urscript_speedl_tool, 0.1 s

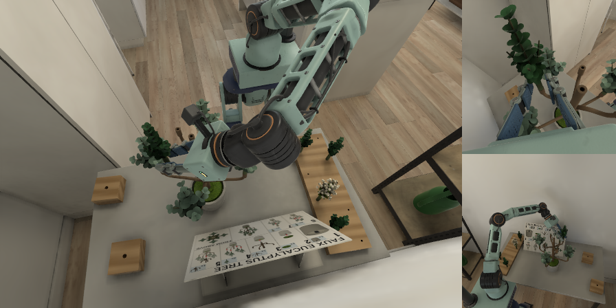R -159 435 246, -75 61 24, 30 -1 95, 31. Base. Camera 843, -3 86 51, 100 3 0

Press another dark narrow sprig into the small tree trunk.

speedl(in_tool([0.000, 0.000, 0.000, 0.00, 0.00, 0.00]), a=5)
rq_move(198)
set_base([0.000, 0.000, 0.00])
